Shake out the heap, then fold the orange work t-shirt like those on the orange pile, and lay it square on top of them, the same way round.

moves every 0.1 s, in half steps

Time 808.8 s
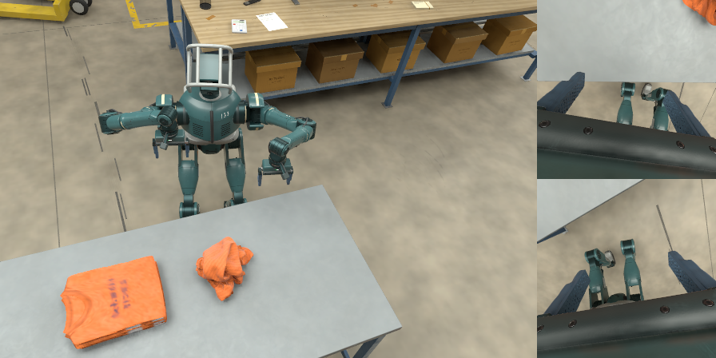C550 R434828550500600499401500487110e371808572 L540841532500600500401500488110e574818591

hold
B504500502
B514502509
B528504518
B542506526
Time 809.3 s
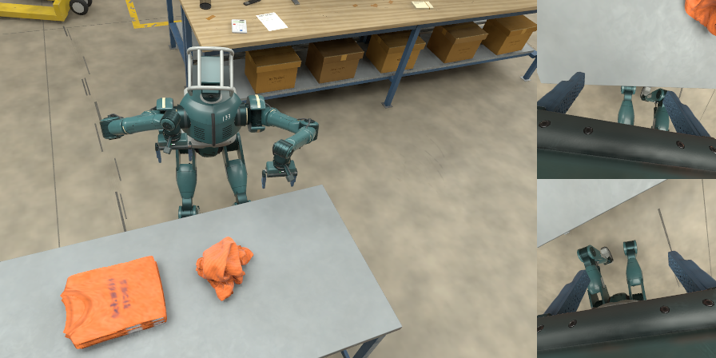C550 R439827542501600499401500484110e374808565 L546841527500600499401500484110e577818588

B553507532
B560509536
B562510538
B561510538
B557508536
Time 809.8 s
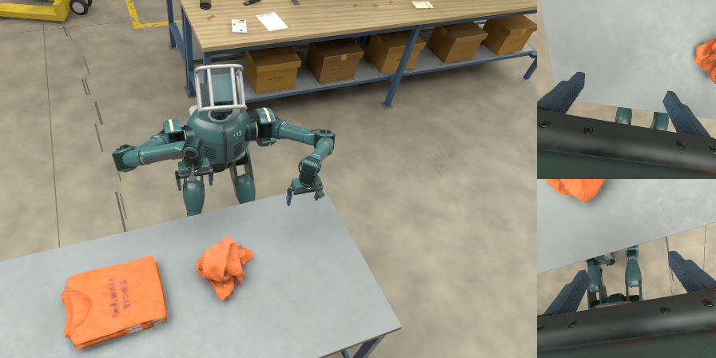C550 R464828509500600499404500471110e395808525 L572841508500600500404500471110e593818574

B550507531
B539505524
B525504516
B511502507
hold
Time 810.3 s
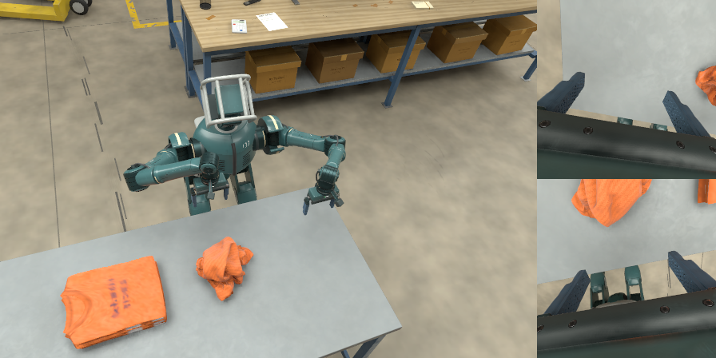C550 R477828494500600500407500464110e410808502 L585842501500600500406500465110e604818567

hold
hold
hold
hold
hold
R533516487500500500460e519484502
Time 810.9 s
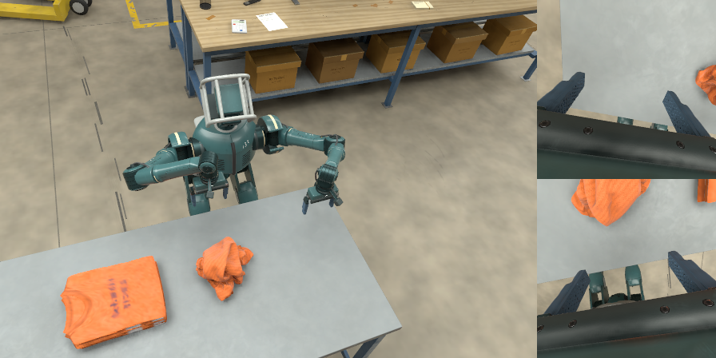C550 R477828495501600499406500465110e410808502 L584841501500600500406500465110e603818567

R565532476500500500460e539466506
R579544470500500500460e553462506
R575548470500500500462e555482496
R570552470e558502486
R568558471
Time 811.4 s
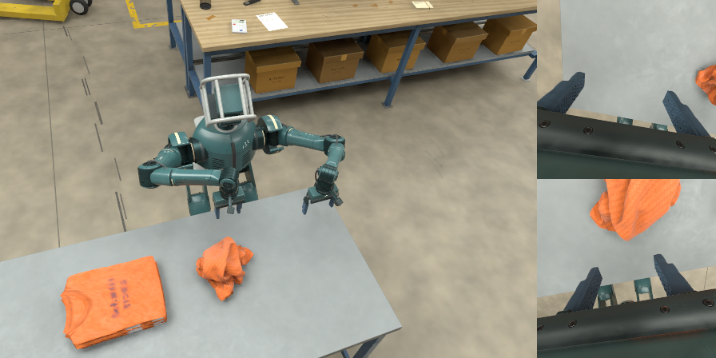C550 R496840487500600500406500465069e423802502 L584841501500600500406500465110e603817567

R565564472
R559570475500502500500
R552574476
R544580479
R534584481
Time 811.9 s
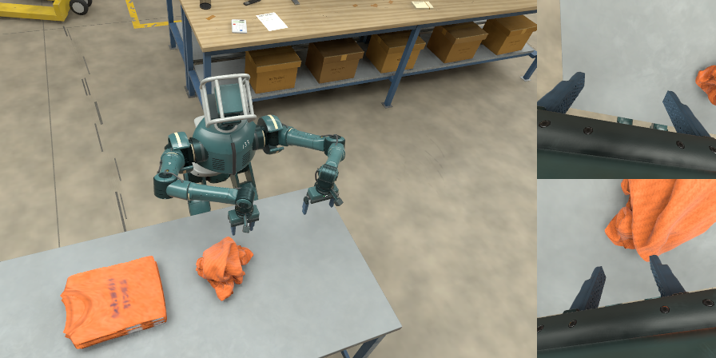C550 R510859481499600500406500465062e436810496 L584841501500600500406500465110e603817567

R528588485
R520590487
R513584491
R507554495
hold
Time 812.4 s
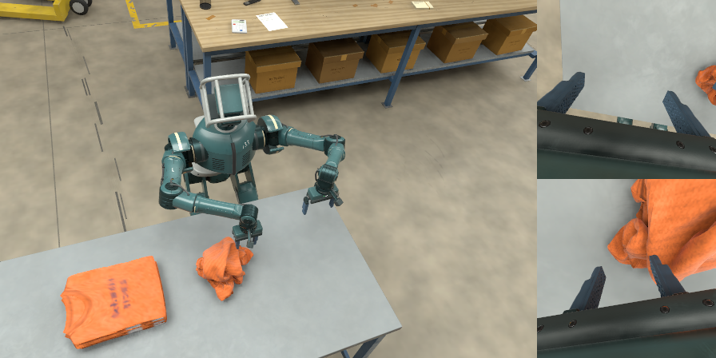C550 R514878478500600500406500465062e440820493 L584841501500600500406500465110e603818567

hold
hold
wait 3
R497500501
hold
hold
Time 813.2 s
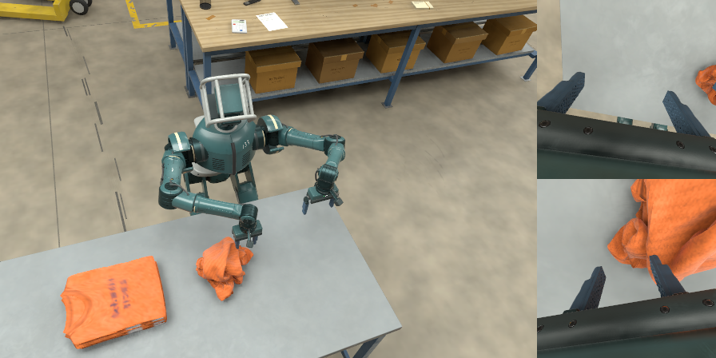C550 R514878478500600500406500465062e440820493 L584841501500600500406500465110e603818567

hold
R504522493
R504546487
R503560486
R502560487
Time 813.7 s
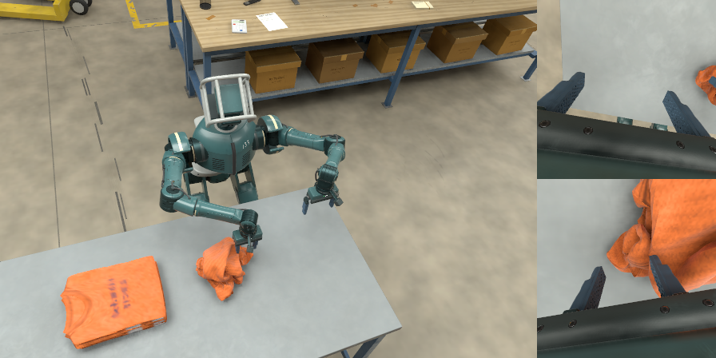C550 R514884477500600500406500466062e441824492 L584841501500600500406500465110e603818567

R500560491
R498556495
R499536497
hold
hold
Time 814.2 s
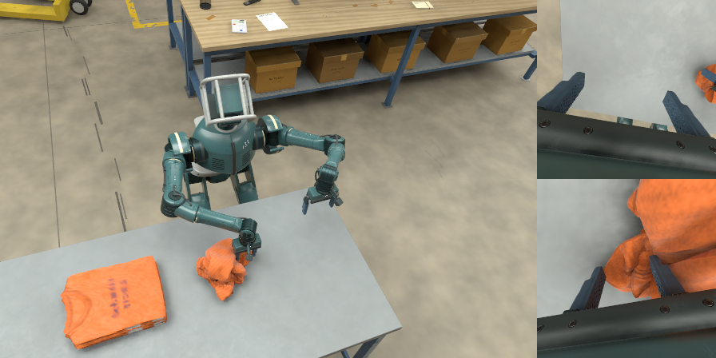C550 R514896475500600500406500466062e442830491 L584841501500600500406500465110e603817567

hold
R500500500500500500460
R500500500500500500460
R500500500500500500460
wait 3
R500502500501500498460
R500502500501500498460
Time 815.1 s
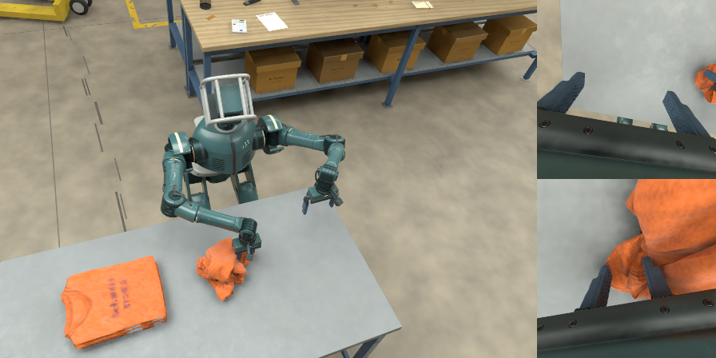C550 R514896475500600500406500466044e442830491 L584841501500600500406500465110e603818567

R500500500500500500461
hold
R500500500
hold
hold
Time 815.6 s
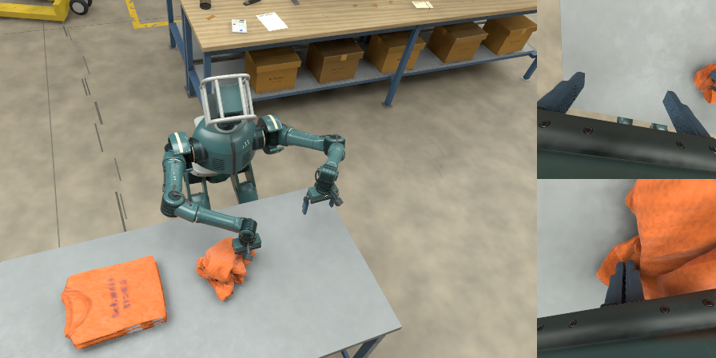C550 R514896475500600500406500466002e442830491 L584841501500600500406500465110e603817567

hold
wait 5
R501468498495500497500
R504436497491500496500
R504420497489500495500
R503422499488500497500e492452512
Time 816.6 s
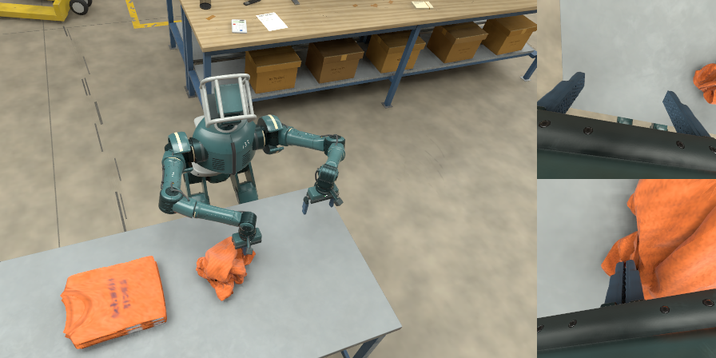C550 R515888474502600496406500465002e440825492 L584841501500600500406500465110e603817567

R505422498488500497500
R505422498488500497500
R505422498489500495500
R505422498487500494500
R506422496485500495500
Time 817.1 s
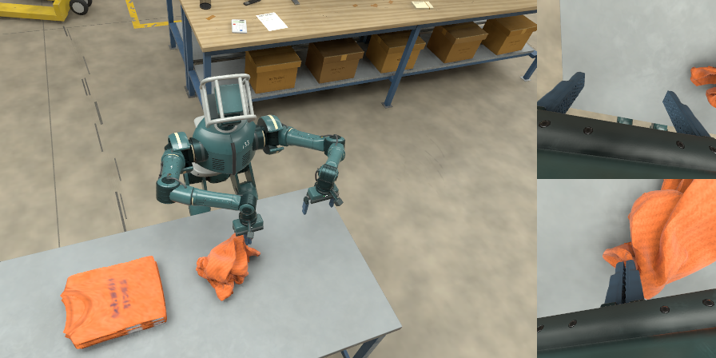C550 R516867474506599485406501465002e438814495 L584841501500600500406500465110e603818567

R509422495481498493500
R509420495479494492500
R509420495478492489500e486460520
R512420495477492489500
R512420495474494490500
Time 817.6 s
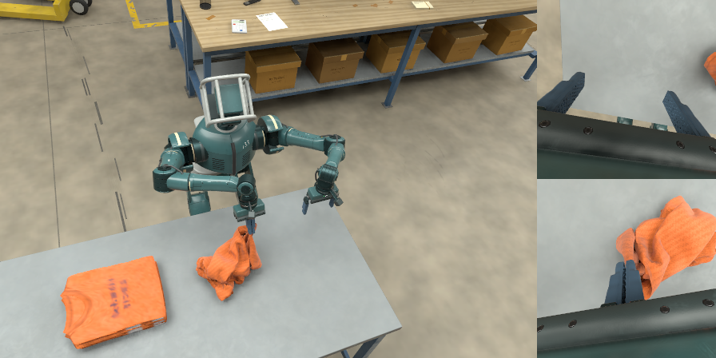C550 R518844473516593466408501461002e436804500 L584841501500600500406500465110e603818567

R512420495474494490500
R512420495475494488500
R513420495477492489500
R513424495478492491500
R508452497485496495500
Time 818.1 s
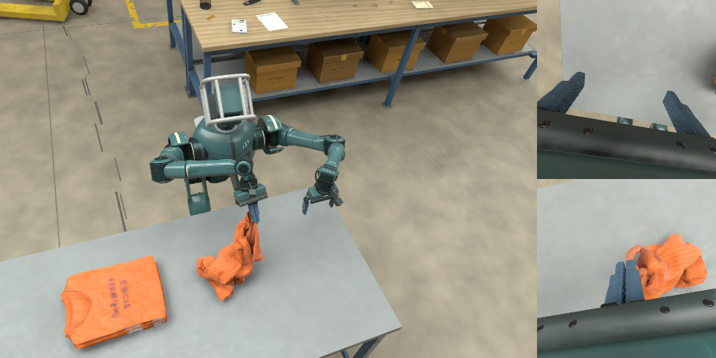C550 R521823472527581448411500455002e434796505 L584841501500600500406500465110e603818567

R503482499
hold
hold
hold
hold
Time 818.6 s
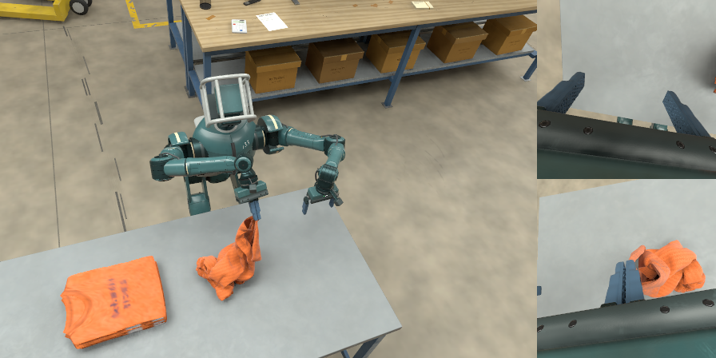C550 R522821472527580446411500455002e434796505 L584841501500600500406500465110e603818567

R500502500
hold
R500502500
hold
hold
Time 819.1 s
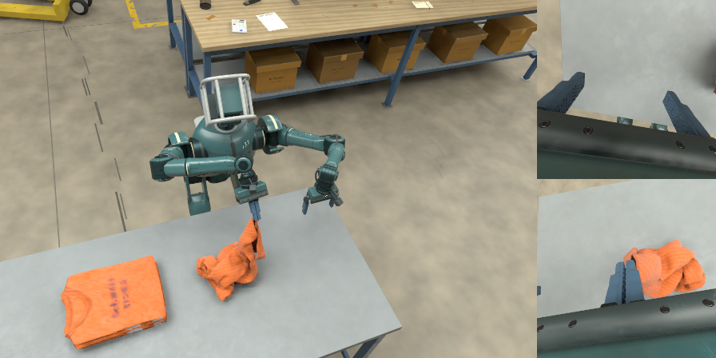C550 R522821472527580446411500455002e434796505 L584841501500600500406500465110e603818567

hold
hold
hold
hold
hold
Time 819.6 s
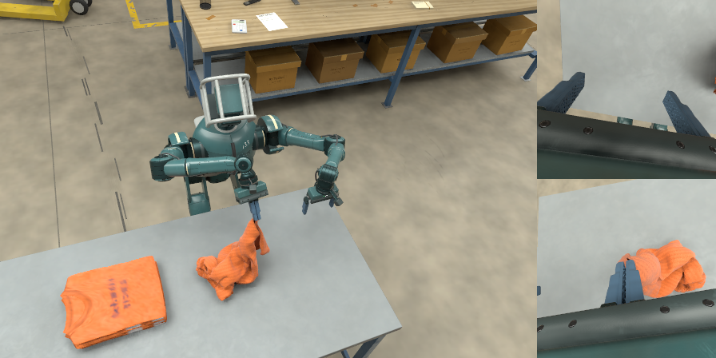C550 R522821472527580446411500455002e434796505 L584841501500600500406500465110e603818567

hold
hold
hold
hold
hold
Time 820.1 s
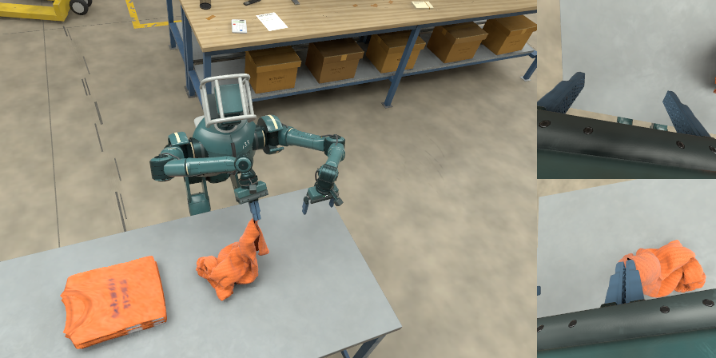C550 R522821472527580446411500455002e434796505 L584841501500600500406500465110e603818567

hold
hold
hold
hold
hold
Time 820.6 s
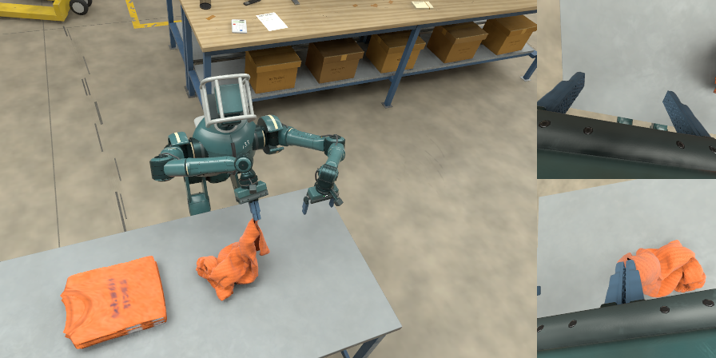C550 R522821472527580446411500455002e434796505 L584841501500600500406500465110e603818567

hold
hold
hold
hold
hold
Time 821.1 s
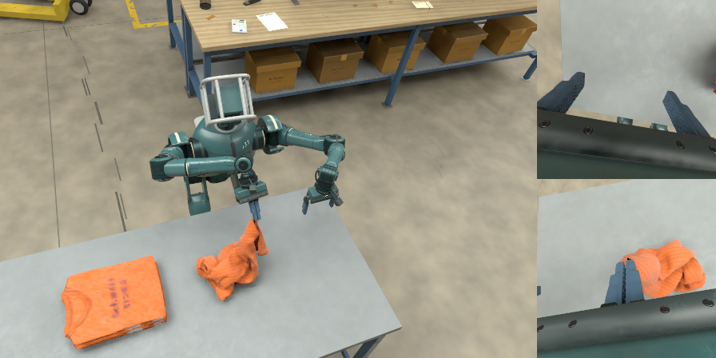C550 R522821472527580446411500455002e434796505 L584841501500600500406500465110e603818567

hold
hold
hold
hold
hold
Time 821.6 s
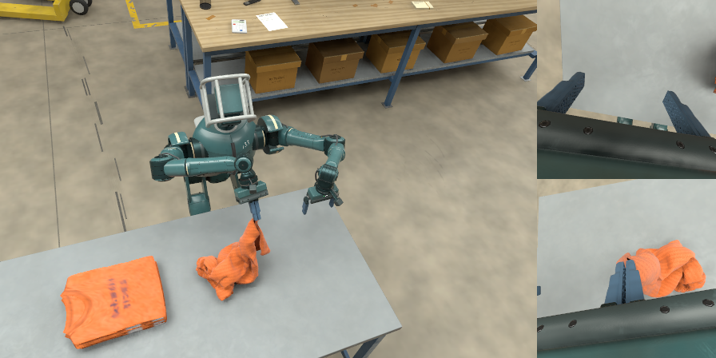C550 R522821472527580446411500455002e434796505 L584841501500600500406500465110e603818567

hold
hold
hold
hold
hold
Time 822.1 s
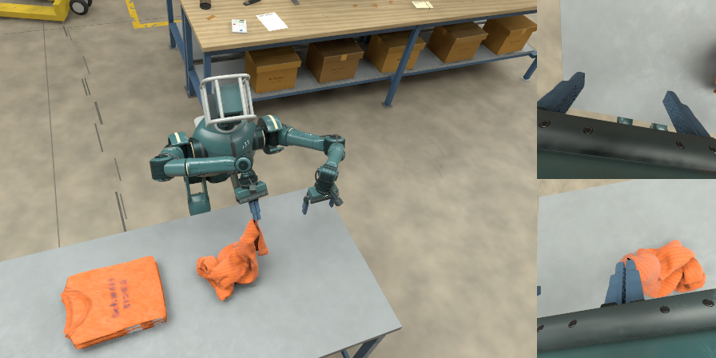C550 R522821472527580446411500455002e434796505 L584841501500600500406500465110e603818567

hold
hold
R505462498492496494500
R512424497483494489500
R514402498478492487500e497470525
R516404499478492487500
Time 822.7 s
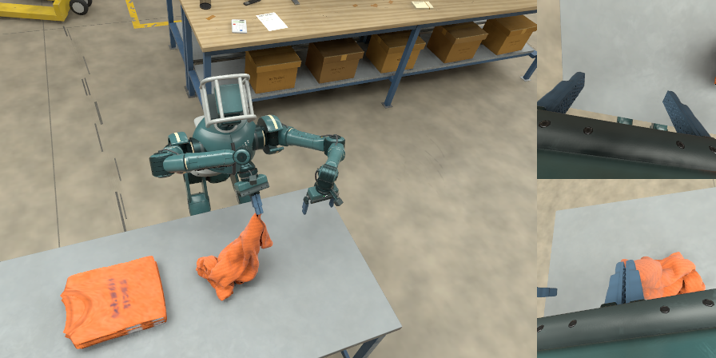C550 R523811472533574441412501452002e433792508 L584841501500600500406500465110e603818567

R514406498479492488500
R514406498479492488500
R513404500478492487500
R513404500478492487500
R513404502480492486500
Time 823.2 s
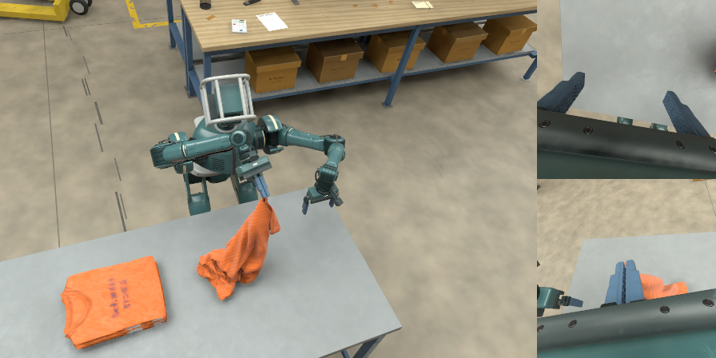C550 R527786471545557431416501446002e435787513 L584841501500600500406500465110e603818567

R513406502480492486500
R513404502480494486500
R513404502482494487500
R514404503482494487500
R514404503482494487500
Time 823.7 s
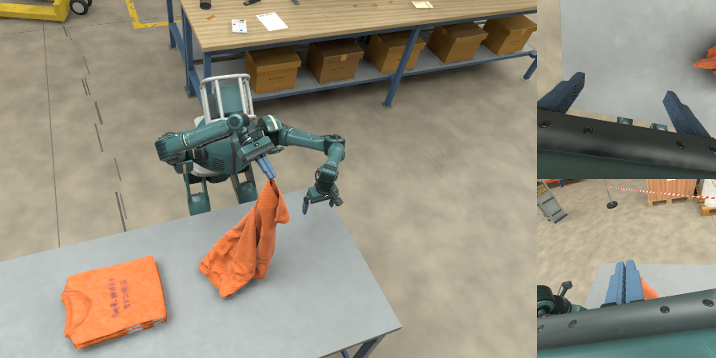C550 R531759472556538426420501440002e439782518 L584841501500600500406500465110e603818567

R512404503482494487500
R512404503482494487500
R512404503482494487500
R512410503482494487500
R507442504489496490500
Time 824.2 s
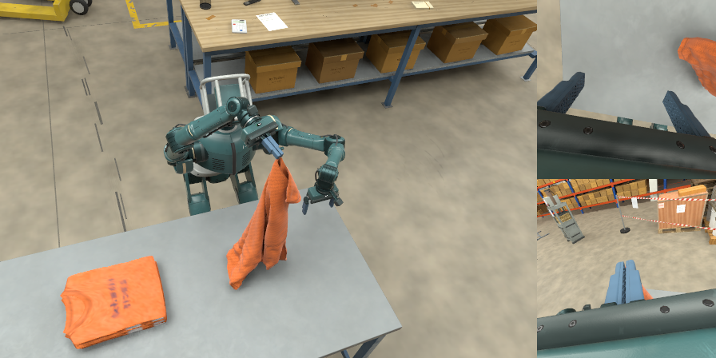C550 R533736473563521425423500436002e449779525 L584841501500600500406500465110e603818567

hold
hold
hold
R500498500
R500494500e496490503 L500494500e500494500
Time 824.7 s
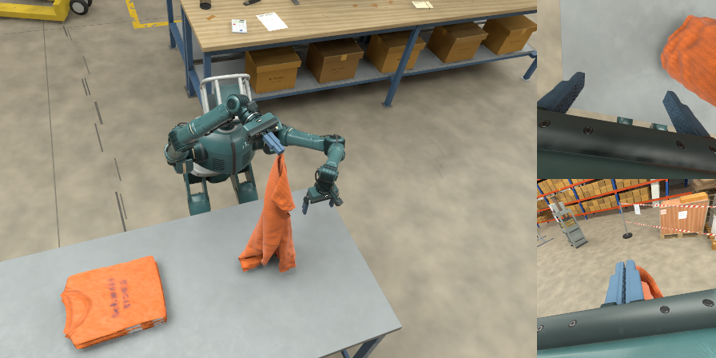C550 R534732473564517425424501435002e450778526 L584841501500600500406500465110e603818567

R500482500e495480502 L500482500e500482500
R499468502e496468500 L500470500e500470500
R500458500e500460500 L500460500e500460500
R502450501e505454504 L500450500e498452499
R500444500e510452507 L500444500e496448498
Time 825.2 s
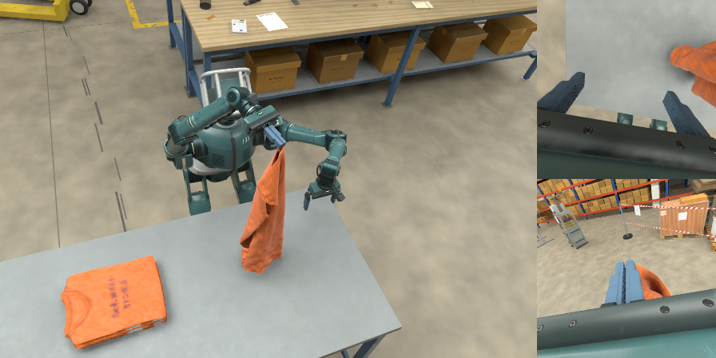C550 R534723473564517425424501435002e450770527 L584833501500600500406500465110e603809567

R500446500498500499500e508454506 L499446502e498450499
R500452500e504458502 L500452500e498456499
R500460500e498460499 L500460500e500460500
R500464500e496460498 L500464500e502462501
R500460500e500460500 L500462500e502460501
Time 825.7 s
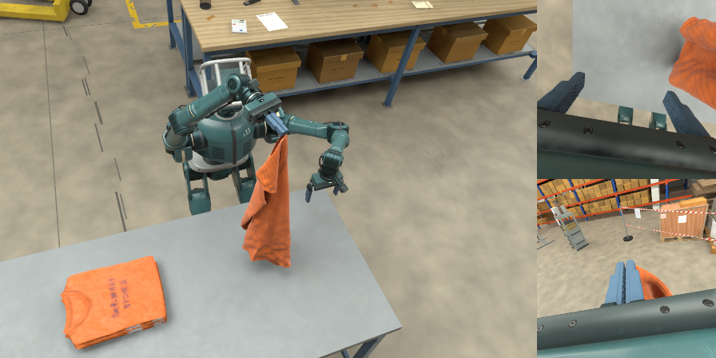C550 R534711473564517425424500435002e451758528 L584820501500600500406500465110e603797567

R500460500e501460498 L500460500e500460500
R500460500e503460499 L500460500e500460500
R500462500e498460499 L500462500e500462500
R499458502e502458501 L500460500e500460500
R499460502e500460500 L500460500e500462500
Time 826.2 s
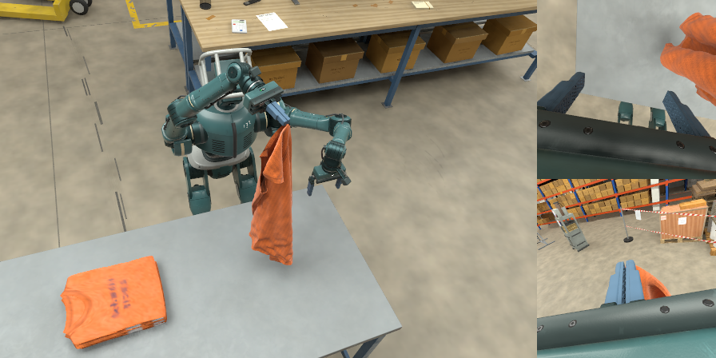C550 R534700473564517425424500435002e451748528 L584810501500600500406500465110e603787567

R500460500e500462500 L500462500e500462500
R500462500e501460498 L500462500e502462501
R500462500e499460497 L500462500e502462501
R500468500e492460494 L499466502e504464502
R500476500e485466490 L500478500e505470503
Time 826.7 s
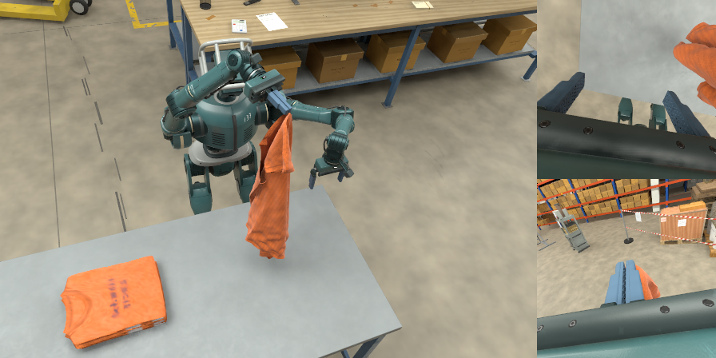C550 R534691473564517425424500435002e451738528 L584801501500600500406500465110e603777567

Re488482492
hold
L500500500
hold
hold
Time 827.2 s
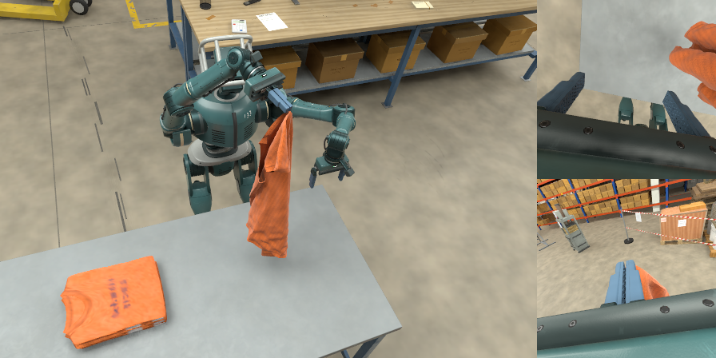C550 R534689473564517425424500435002e449736527 L584799501500600500406500465110e603775567

hold
hold
hold
hold
hold
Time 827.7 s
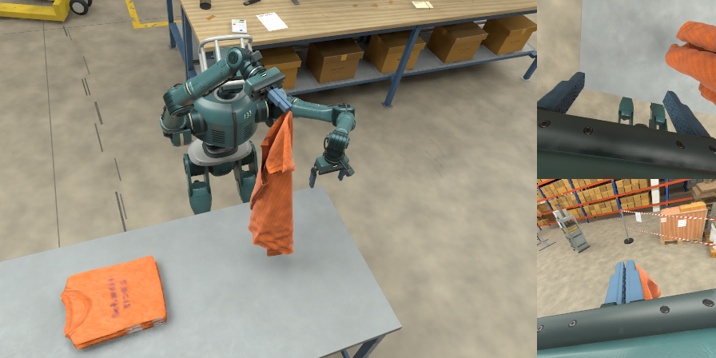C550 R534689473564517425424500435002e449736527 L584799501500600500406500465110e603775567

hold
hold
hold
hold
hold
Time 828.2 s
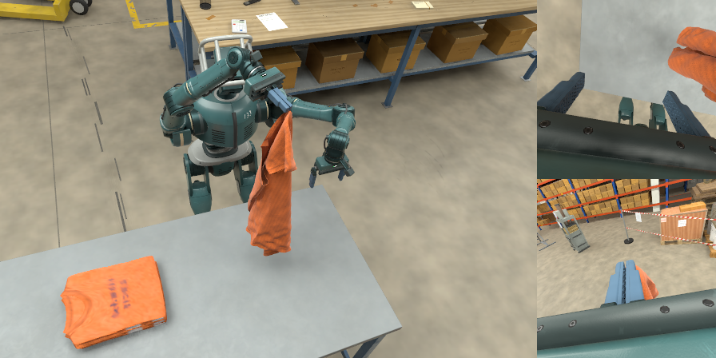C550 R534689473564516425424500435002e449736527 L584799501500600500406500465110e603775567

hold
hold
hold
hold
hold
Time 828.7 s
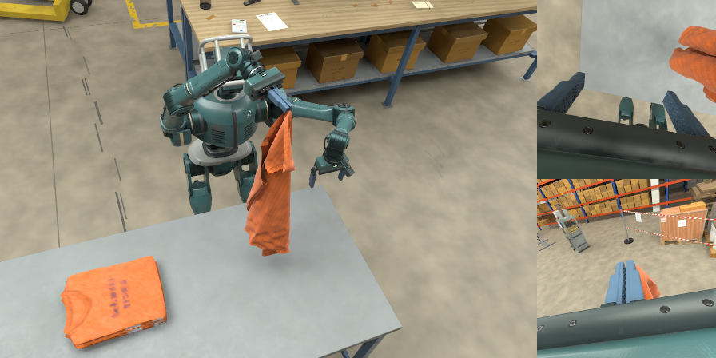C550 R534689473564517425424500435002e449736527 L584799501500600500406500465110e603775567

hold
hold
hold
hold
hold
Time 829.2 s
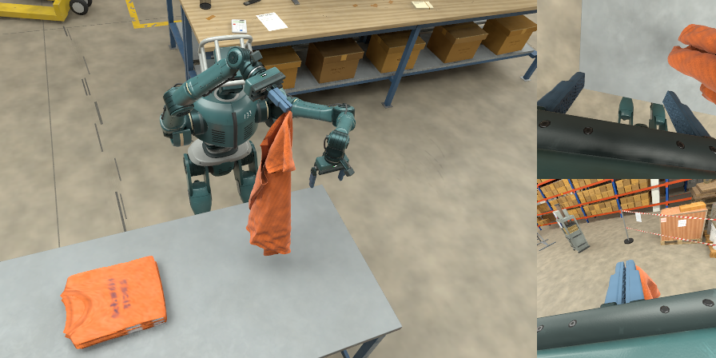C550 R534689473564517425424500435002e449736527 L584799501500600500406500465110e603775567

hold
hold
hold
hold
hold
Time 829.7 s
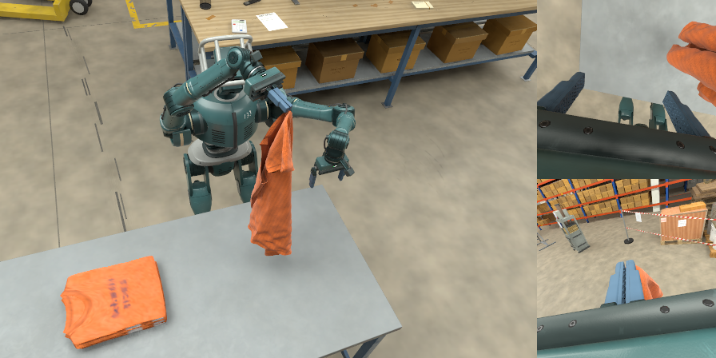C550 R534689473564517425424500435002e449736527 L584799501500600500406500465110e603775567

hold
hold
hold
hold
hold
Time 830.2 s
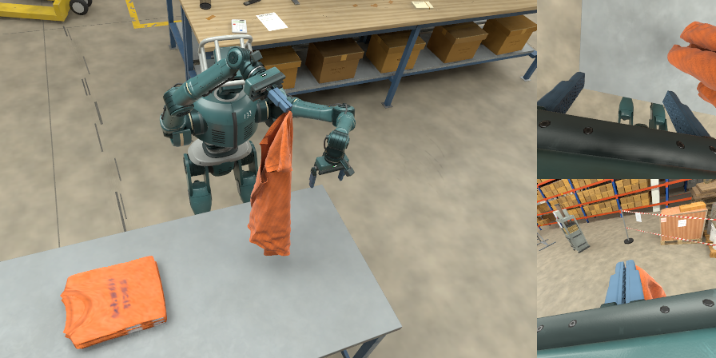C550 R534689473564517425424500435002e449736527 L584799501500600500406500465110e603775567

hold
hold
hold
hold
hold
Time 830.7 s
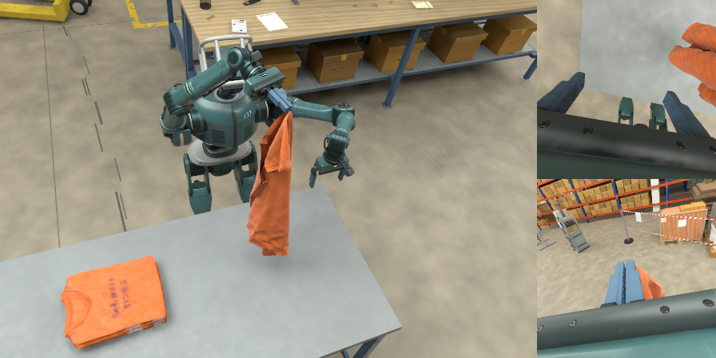C550 R534689473564517425424500435002e449736527 L584799501500600500406500465110e603775567

hold
hold
hold
hold
hold
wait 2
